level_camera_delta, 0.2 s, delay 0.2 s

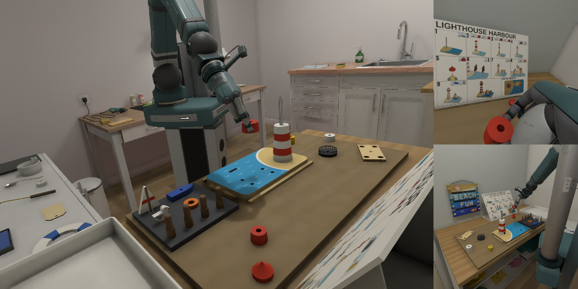R 54 175 600, 42 91 -4, -8 0 -100, 20, tips 15 22 124, 15 70 125, 7 44 63. Base. Camera 1239, -4 34 94, 99 12 0

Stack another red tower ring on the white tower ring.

R546448574501485500485t501514497i502486497m500500500 B500500500
